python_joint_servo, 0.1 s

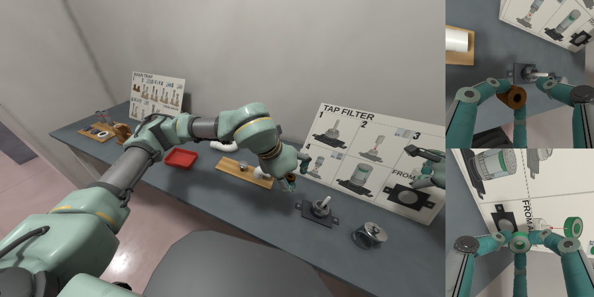R joints -30 114 30 120 -134 80 -88, 503 -460 172, 55 -29 -79, 31 -80 51, 27, tips 0 -21 146, 17 12 147, -20 12 146. L joints 85 17 -70 122 -137 94 11, 426 -101 161, 27 -56 -79, 34 -71 62, 37, tips 0 34 147, 21 -11 147, -19 -11 147. Torso joints 257. Base. Head 15 40. Camera 107 20 502, 74 20 -64, 26 -97 0
right.servo_j([-0.516, 1.983, 0.521, 2.098, -2.345, 1.390, -1.545])
right.gripper.move(0.027)
right.move_thumb(0.000, -0.021, 0.146)
right.move_index(0.017, 0.012, 0.147)
right.move_middle(-0.020, 0.012, 0.146)
left.servo_j([1.480, 0.289, -1.227, 2.124, -2.398, 1.638, 0.197])
left.gripper.move(0.037)
left.move_thumb(0.000, 0.034, 0.147)
left.move_index(0.021, -0.011, 0.147)
left.move_middle(-0.019, -0.011, 0.147)
torso.move(0.257)
base.move(0.000, 0.000, 0.000)
head.move(0.260, 0.697)

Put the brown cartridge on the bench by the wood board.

right.servo_j([-0.516, 1.983, 0.521, 2.097, -2.345, 1.390, -1.545])
right.gripper.move(0.012)
right.move_thumb(-0.001, -0.013, 0.143)
right.move_index(0.008, 0.007, 0.143)
right.move_middle(-0.011, 0.007, 0.142)
left.servo_j([1.402, 0.438, -1.259, 2.266, -2.479, 1.636, 0.257])
left.gripper.move(0.022)
left.move_index(0.014, -0.010, 0.145)
left.move_middle(-0.011, -0.009, 0.144)
